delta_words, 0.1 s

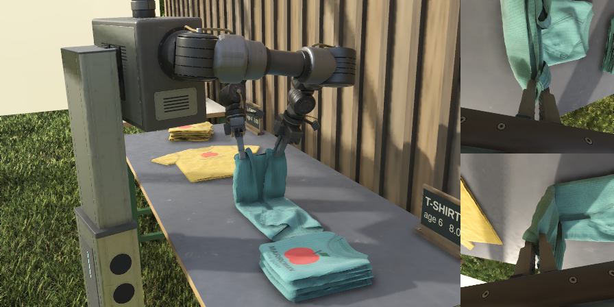R 142 495 1622, -35 90 26, 30 38 -88, 8. L 23 494 1590, 13 91 -38, 2 -39 -92, 8. Base. Camera 673, -1 29 96, 100 3 0

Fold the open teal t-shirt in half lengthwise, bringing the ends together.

R left 8 up 1 away 12 ccw 2 open 1 L left 7 up 1 away 9 ccw 2 open 1 B500500487
